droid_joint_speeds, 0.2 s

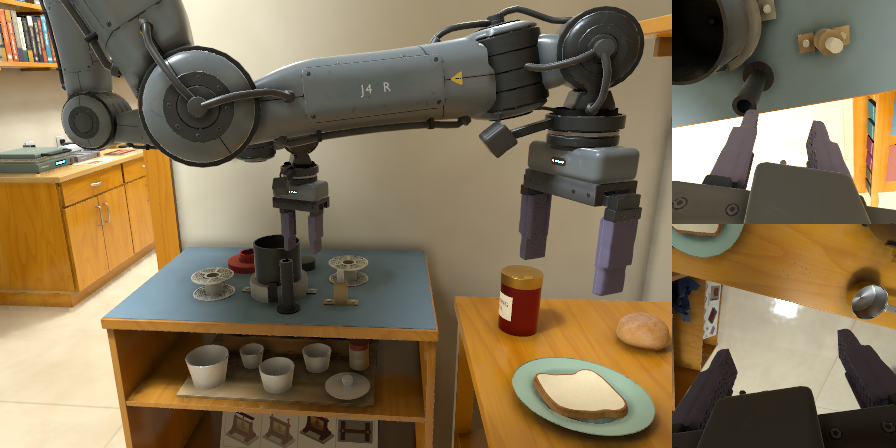R joints 22 8 7 79 23 -103 -32, 538 -384 1108, 0 0 -100, 0 -100 0, 94. L joints -3 1 -26 93 19 -90 49, 386 110 993, 0 0 -100, 68 -73 0, 46. Torso joints 730. Base. Camera 155 -770 1298, 31 91 -28, 95 -33 -2

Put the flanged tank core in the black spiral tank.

[0.00, 0.00, 0.00, 0.00, 0.00, 0.00, 0.00, 0.00, -0.23, 0.11, 0.05, 0.26, 0.32, 0.00, 0.34, 0.51, 0.000, 0.000, 0.000, 0.00]
